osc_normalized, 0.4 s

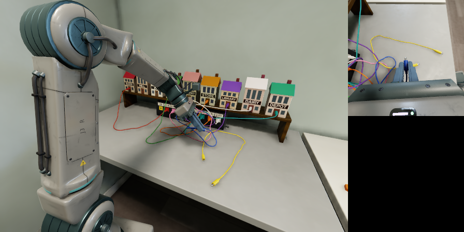R 438 -243 125, -5 -64 -77, -100 7 0, 10. Base. Camera -112 -253 430, 88 19 -43, 21 -98 1

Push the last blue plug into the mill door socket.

[0.296, 0.472, 0.075, 0.007, -0.003, 0.365, 1.00, 0.000, 0.000, 0.000]
